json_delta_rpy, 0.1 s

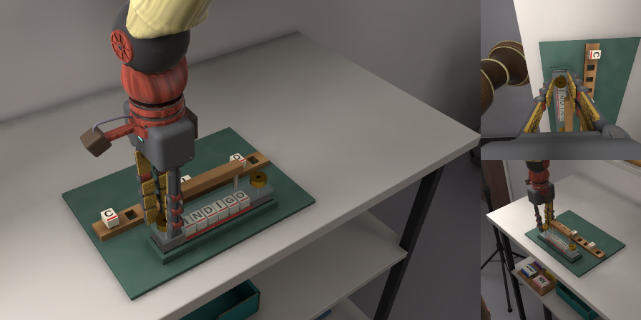R 549 153 72, 0 0 -100, 100 9 0, 30. Camera 69 340 597, 65 -42 -64, -52 -86 3

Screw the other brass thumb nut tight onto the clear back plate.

{"arm": {"position": {"x": 0.0, "y": -0.1, "z": 0.0}, "rotation": {"roll": 0.0, "pitch": 0.1, "yaw": 2.6}, "grip": 0.31}}
